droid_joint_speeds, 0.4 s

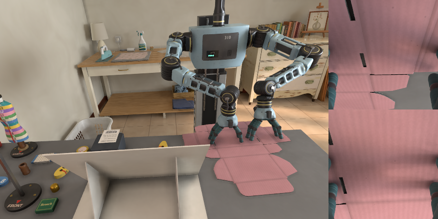R joints 75 16 -95 73 78 -76 -32, 511 -48 775, 1 0 -100, -1 100 0, 112, tips 18 -67 131, 19 67 131, -19 67 131, -19 -67 131. L joints 74 38 -98 101 54 -68 -16, 512 128 780, 34 1 -94, -2 100 0, 112, tips 18 68 130, 19 -68 130, -19 -66 131, -19 66 131. Torso joints 657. Base. Camera 1236 -294 1332, -88 -3 -47, 0 100 -6

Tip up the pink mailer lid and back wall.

[0.00, 0.02, 0.00, 0.04, -0.01, 0.00, 0.04, 0.08, 0.000, 0.006, 0.002, 0.000, 0.000, 0.000, 0.000, 0.000, 0.000, 0.000, 0.000, 0.000, 0.02, 0.00, -0.02, 0.00, 0.01, 0.01, -0.01, 0.07, 0.000, -0.003, 0.003, 0.000, 0.003, 0.001, 0.000, 0.000, 0.000, 0.000, 0.000, 0.000, 0.000, 0.000, 0.000, 0.000]
